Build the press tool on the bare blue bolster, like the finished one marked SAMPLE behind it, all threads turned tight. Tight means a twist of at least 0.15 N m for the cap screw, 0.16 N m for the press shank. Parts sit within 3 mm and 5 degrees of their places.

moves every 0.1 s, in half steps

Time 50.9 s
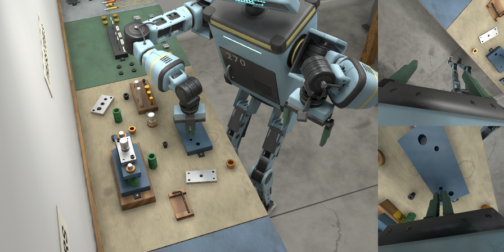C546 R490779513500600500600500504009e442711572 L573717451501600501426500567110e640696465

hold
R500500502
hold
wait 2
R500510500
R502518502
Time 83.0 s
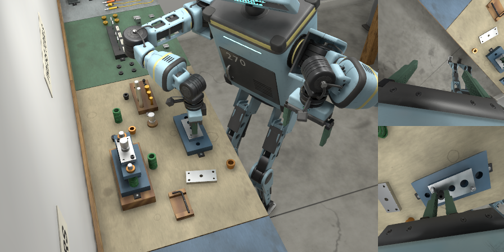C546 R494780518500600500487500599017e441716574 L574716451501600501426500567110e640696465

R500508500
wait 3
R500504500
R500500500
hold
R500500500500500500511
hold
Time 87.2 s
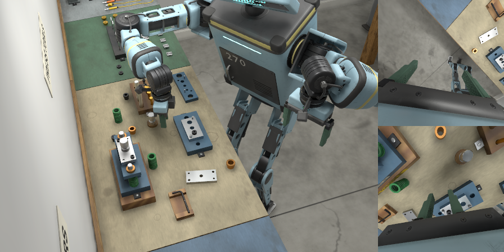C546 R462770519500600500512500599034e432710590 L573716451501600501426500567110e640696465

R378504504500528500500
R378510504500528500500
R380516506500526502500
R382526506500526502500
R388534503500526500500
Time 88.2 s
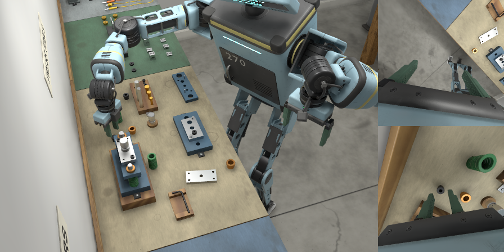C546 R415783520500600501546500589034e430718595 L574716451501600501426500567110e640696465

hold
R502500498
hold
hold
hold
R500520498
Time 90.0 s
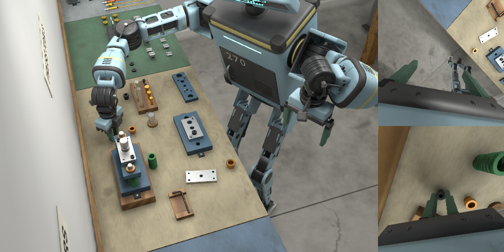C546 R415790520500600500546500589020e430721594 L574716451501600501426500567110e640696465

R504482500
R512462501500502500500
R540446501500510500500
R573444505500516500500
R595448506500522500500
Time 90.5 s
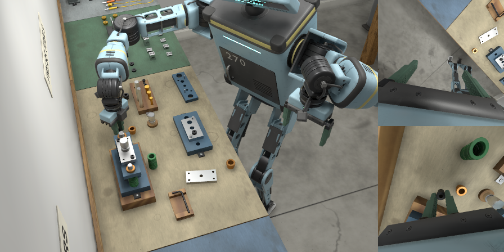C546 R423780520500600499552501586020e429716597 L573716451501600501426500567110e640696465

R605458507502526500500
R611468507502526500500
R613472505500526498500
R615478505500528498500
R615484505502528500500e510484469
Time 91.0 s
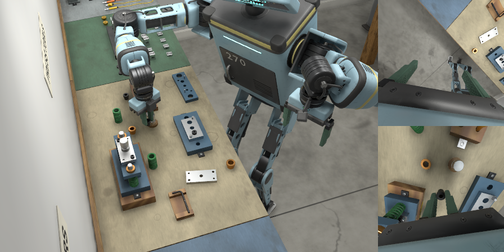C546 R453771523500600499571501570020e429712596 L573717451501600501426500567110e640696465

R615490506502526500500e512484465
R617494506500526498500
R615504505500528498500
R609514505500526500500
R582526505500518500500
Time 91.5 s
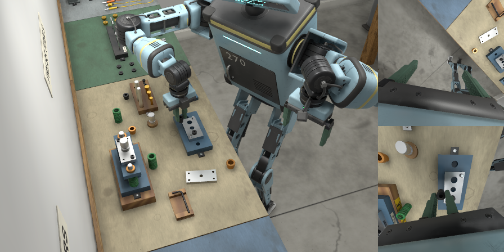C546 R484771525500600500586500551020e435710584 L574716451501600501426500567110e640696465

R554534502500512500500
R526530500
R510520501
R500510500
hold
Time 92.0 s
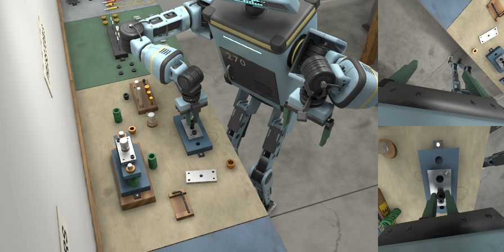C546 R492777525500600500589500546020e437714579 L573716451501600501426500567110e640696465

hold
hold
hold
R500512500
R500524500
R500526500
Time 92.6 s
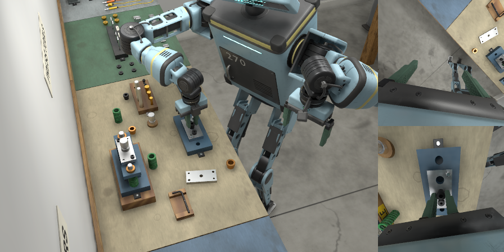C546 R491780525500600500589500546020e437715579 L574717451501600501426500567110e640696465

R500518500
R500510502
hold
hold
R500494500
R500488500502492500500
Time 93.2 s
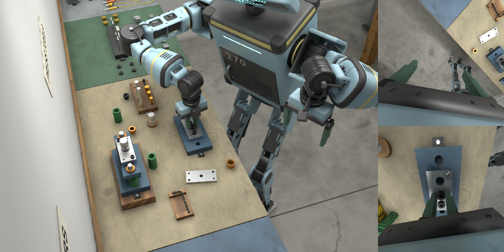C546 R492782525500600500589500546020e437717579 L574717451501600501426500567110e640696465

R500488500500456500500
R500494502500418500500e500488500
R500498502500400500500
R500500500502404500500
R498502500502438500500
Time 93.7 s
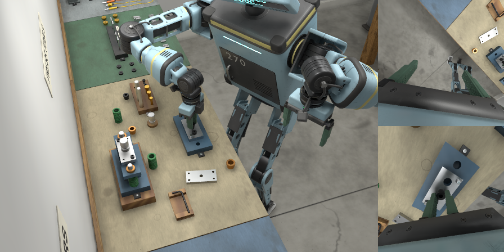C546 R492780525500600500540500592020e437715579 L574717451501600501426500567110e640696465

R498504500
R500506500
R500508500
hold
hold
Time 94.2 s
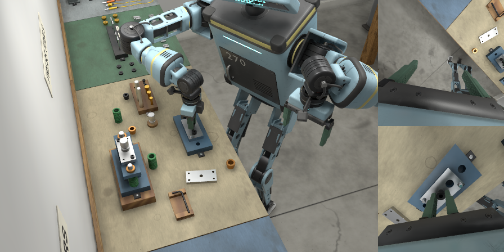C546 R492781525500600500530500595020e437715579 L574717451501600501426500567110e640696465

hold
R500502500
R500500500
R500498500
R500498500500500500511
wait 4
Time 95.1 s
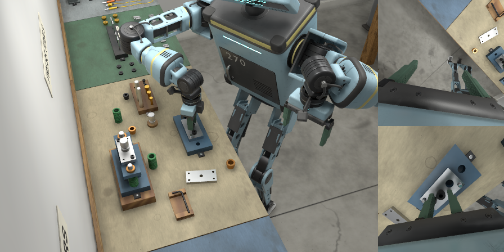C546 R492781525500600500530500595031e437715579 L574716451501600501426500567110e640696465

R498488500
R498478500
R500482500
hold
hold
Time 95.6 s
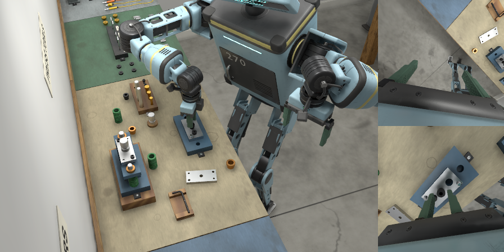C546 R491778525500600500530500595031e437713579 L574717451501600501426500567110e640696465

R500502500500500500469
hold
hold
hold
hold
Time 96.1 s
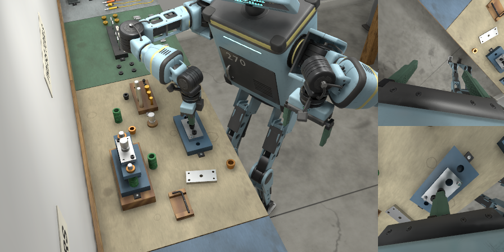C546 R491778525500600500530500595000e437713579 L574717451501600501426500567110e640696465

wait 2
R500508500
R500518500
R500524500
R500528500
R500534502
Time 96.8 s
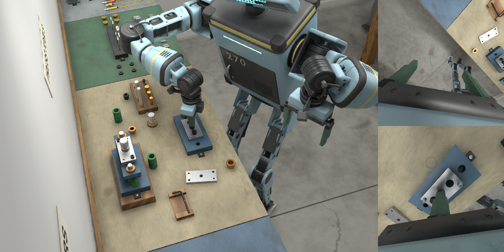C546 R491781525500600500530500595000e437715579 L574716451501600501426500567110e640696465

R500534500e500512498
R498530500
hold
hold
hold
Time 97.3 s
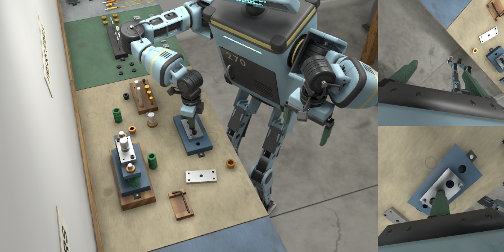C546 R491782525500600500530500595000e437715579 L574717451501600501426500567110e640696465

R500508500
R496484504500500500537
R479452517500496500500
R456426535498490500500
R435430554500484500500
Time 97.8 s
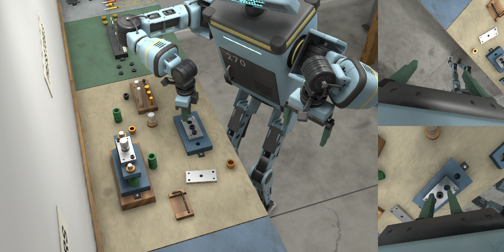C546 R485771530500600499525501597037e434710585 L574716451501600501426500567110e640696465

R420440567500478500500
R413450572500476500500e470474616
R411458574502476500500e478482618
R409464576502476500500e488490617
R407470576502476500500e495498615
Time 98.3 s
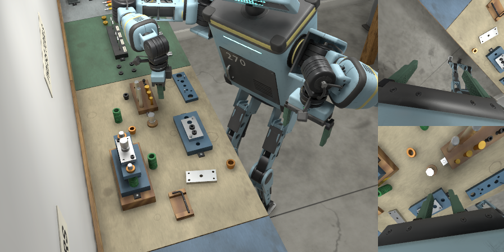C546 R460758550501600500503500600037e426705616 L574716451501600501426500567110e640696465

R405476576500476502500e503504614
R405486576500476500500e511512606
R403494579502476500500e517514601
R403504579502476500500e522516593
R407522574500476502500
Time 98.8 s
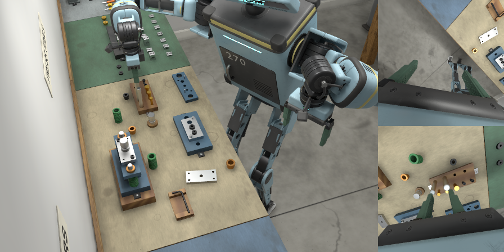C546 R434756571500600499481501598037e429708645 L574716451501600500426500567110e640695465

R412542570500476502500
R430574557502482500500
R450594539500490500500
R475594520
R490580505500498502500
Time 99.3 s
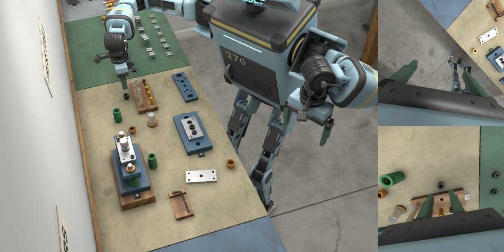C546 R420777582501600500470500595037e434714658 L573716451501600501426500567110e640695465

R500554498
R502530498
R500512500
hold
R500500500
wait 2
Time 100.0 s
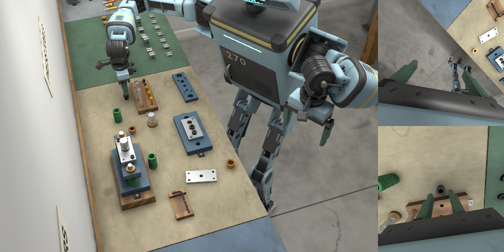C546 R420783582500600500470500595037e433716657 L574716451501600501426500567110e640695465

R500518498
R500534498500502500500
R500534500
R500524500
hold
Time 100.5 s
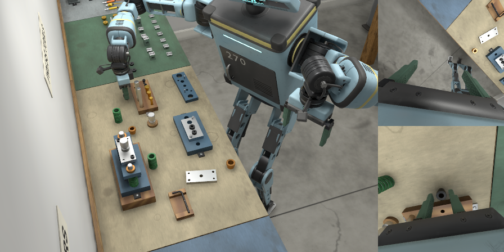C546 R420790581500600500470500596037e433718656 L573717451501600501426500567110e640695465

hold
R500500500
R500500500500500500463
hold
hold
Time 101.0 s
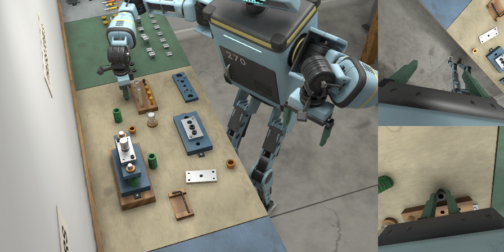C546 R420790581500600500470500596024e433718656 L574716451501600501426500567110e640695465

hold
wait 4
R500478500
R500450500
R500414502
R504388500500498500500
